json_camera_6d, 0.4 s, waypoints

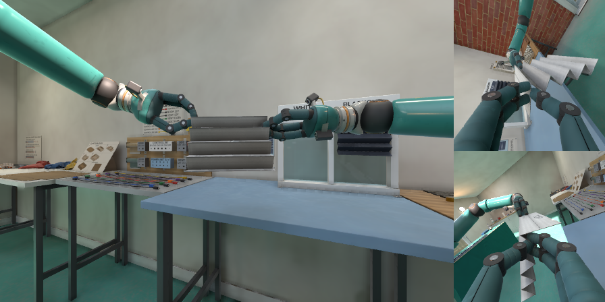R 95 -60 406, -99 6 13, 14 43 89, 0, tips 0 -1 143, 12 4 145, -12 3 145. L -86 -78 421, 95 30 -7, -30 93 -22, 0, tips 0 8 144, 12 -5 145, -12 -5 146. Base. Head 0 0. Camera 983, 0 -100 0
{"right": {"position": [0.095, -0.060, 0.406], "rotation": [0.000, -0.899, 0.438, 0.144, 0.434, 0.889], "gripper": 0.000, "thumb": [0.000, -0.001, 0.143], "index": [0.012, 0.004, 0.145], "middle": [-0.012, 0.003, 0.145]}, "left": {"position": [-0.086, -0.078, 0.421], "rotation": [-0.001, -0.227, -0.974, -0.305, 0.928, -0.216], "gripper": 0.000, "thumb": [0.000, 0.008, 0.144], "index": [0.012, -0.005, 0.145], "middle": [-0.012, -0.005, 0.146]}, "base": [0.000, 0.000, 0.000], "head": [-0.002, 0.001]}

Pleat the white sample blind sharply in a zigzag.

{"right": {"position": [0.095, -0.058, 0.407], "rotation": [-0.006, -0.898, 0.439, 0.148, 0.434, 0.889], "gripper": 0.000, "thumb": [0.000, 0.024, 0.125], "index": [0.012, -0.021, 0.130], "middle": [-0.012, -0.019, 0.132]}, "left": {"position": [-0.073, -0.073, 0.421], "rotation": [0.004, -0.369, -0.929, -0.301, 0.886, -0.353], "gripper": 0.000, "thumb": [0.000, -0.023, 0.123], "index": [0.012, 0.018, 0.132], "middle": [-0.012, 0.021, 0.131]}, "base": [0.000, 0.000, 0.000], "head": [-0.002, 0.001]}
